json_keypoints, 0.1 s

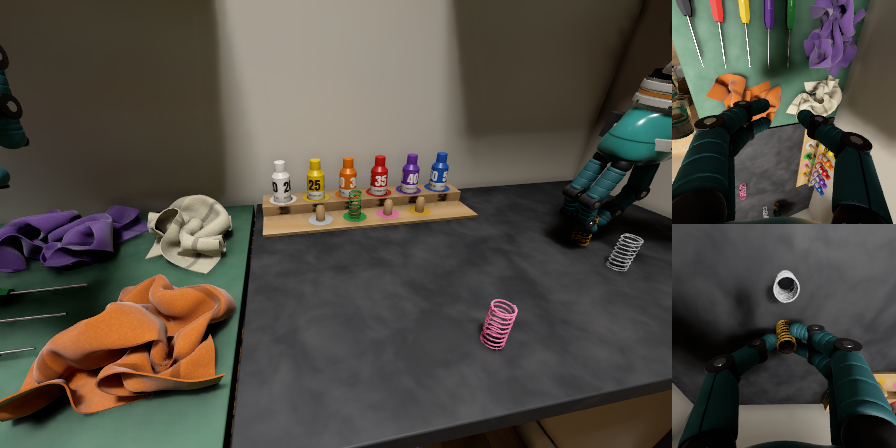R 456 -457 44, 12 0 -99, 1 100 1, 13, tips 0 -15 145, 12 14 146, -12 16 146. L 445 160 182, 34 -2 -94, 94 -6 34, 30, tips 0 24 145, 12 -24 146, -12 -23 146. Base. Head -14 29. Camera 191 -22 233, 85 -22 -48, -25 -97 0
{"right": {"points": [440.7, -457.3, 162.6, 455.3, -473.4, 43.5, 455.7, -440.3, 43.6], "thumb": [0.0, -15.4, 145.2], "index": [11.5, 13.6, 145.8], "middle": [-11.5, 15.9, 146.5]}, "left": {"points": [403.7, 162.8, 295.2, 467.9, 158.8, 190.9, 421.2, 161.9, 174.0], "thumb": [0.0, 23.7, 145.3], "index": [11.5, -23.5, 146.3], "middle": [-11.5, -22.9, 146.2]}, "base": [0.0, 0.0, 0.000], "head": [-0.248, 0.499]}

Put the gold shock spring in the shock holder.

{"right": {"points": [440.9, -456.3, 173.6, 455.7, -465.9, 54.5, 455.9, -445.9, 54.6], "thumb": [0.0, -12.2, 144.1], "index": [11.5, 12.2, 145.0], "middle": [-11.5, 12.0, 145.4]}, "left": {"points": [403.7, 162.7, 295.4, 467.9, 158.7, 191.1, 421.4, 161.8, 174.1], "thumb": [0.0, 23.6, 145.4], "index": [11.5, -23.2, 146.3], "middle": [-11.5, -22.8, 146.2]}, "base": [0.1, -0.1, 0.000]}
